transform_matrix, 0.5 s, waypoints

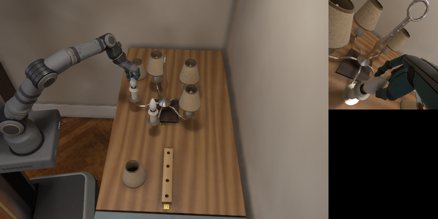R 553 205 233, -1 2 -100, 87 -49 -2, 8, tips 3 24 104, 25 51 105, 6 37 59. Base. Camera 563 -802 1165, 9 65 -76, 99 -13 1
matrix: 0.491 0.871 -0.012 0.553 0.871 -0.491 0.023 0.205 0.014 -0.022 -1.000 0.233; gripper: 0.008; thumb: 0.003 0.024 0.104; index: 0.025 0.051 0.105; middle: 0.006 0.037 0.059
base: 0.000 0.000 0.000

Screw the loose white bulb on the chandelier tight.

matrix: 0.491 0.871 -0.014 0.553 0.871 -0.491 0.022 0.205 0.013 -0.023 -1.000 0.233; gripper: 0.000; thumb: 0.018 0.033 0.101; index: 0.016 0.042 0.101
